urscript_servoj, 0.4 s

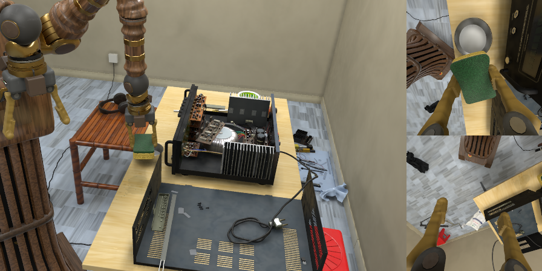R joints 149 -12 39 84 -13 -64 45, 429 37 340, 0 0 -100, 0 100 0, 100. L joints 136 13 -22 137 -8 5 -49, 277 382 99, 0 11 -99, 54 84 9, 51. Torso joints 394. Camera 1181 -154 760, -65 56 -51, 62 78 7
servoj([2.5969, -0.2030, 0.6801, 1.4741, -0.2283, -1.1191, 0.7805]) # right
rq_move(0) # right
servoj([2.3791, 0.2321, -0.3810, 2.3919, -0.1336, 0.0940, -0.8617]) # left
rq_move(124) # left
set_torso([0.394])

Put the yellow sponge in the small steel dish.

servoj([2.3837, 0.2335, -0.3949, 2.3960, -0.1400, 0.0945, -0.8669]) # left
rq_move(127) # left
